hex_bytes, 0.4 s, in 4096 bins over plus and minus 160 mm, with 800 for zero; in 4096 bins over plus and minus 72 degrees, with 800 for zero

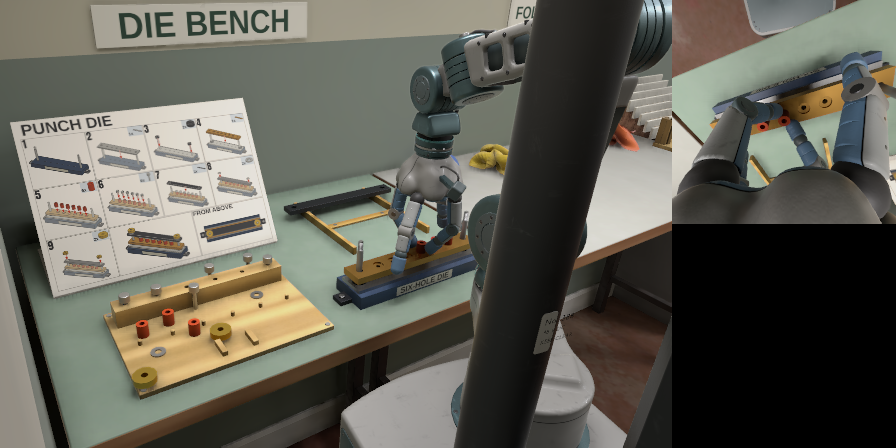R 165 446 842, 0 100 0, -86 0 51, 14, tips 0 -16 157, 98 0 156, 0 17 157, -98 0 155. Base. Camera 514, 2 44 90, 100 -4 0

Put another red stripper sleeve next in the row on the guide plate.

83981D6E480080081DDEF8007D88038A780079980081E80274E8007A7800800800
